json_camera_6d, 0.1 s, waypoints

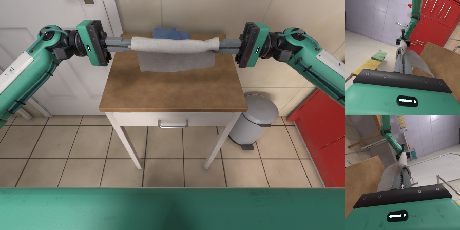R 124 -191 471, -100 4 -6, 2 -68 -74, 5. L -118 -193 464, 100 5 -7, 2 68 74, 4. Base. Head 0 56. Camera 1289, 0 -56 -83
{"right": {"position": [0.124, -0.191, 0.471], "rotation": [0.072, 0.735, -0.674, 0.016, -0.677, -0.736], "gripper": 0.005}, "left": {"position": [-0.118, -0.193, 0.464], "rotation": [-0.088, 0.733, -0.674, 0.015, 0.678, 0.735], "gripper": 0.004}, "base": [0.000, 0.000, 0.000], "head": [0.001, 0.977]}

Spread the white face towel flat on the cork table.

{"right": {"position": [0.126, -0.191, 0.473], "rotation": [0.077, 0.795, -0.602, 0.016, -0.605, -0.796], "gripper": 0.005}, "left": {"position": [-0.118, -0.194, 0.464], "rotation": [-0.089, 0.799, -0.595, 0.013, 0.599, 0.801], "gripper": 0.001}, "base": [-0.001, 0.000, 0.000], "head": [0.001, 0.964]}
